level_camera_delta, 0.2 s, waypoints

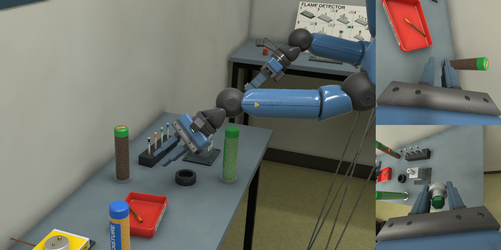R 214 479 1384, -69 71 -16, 12 33 94, 37. L -50 542 1017, -76 64 -15, -59 -56 58, 20. Camera 651, 1 40 91, 100 -3 0

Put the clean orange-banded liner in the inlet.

R501499500500500500464 L499496545485520498500
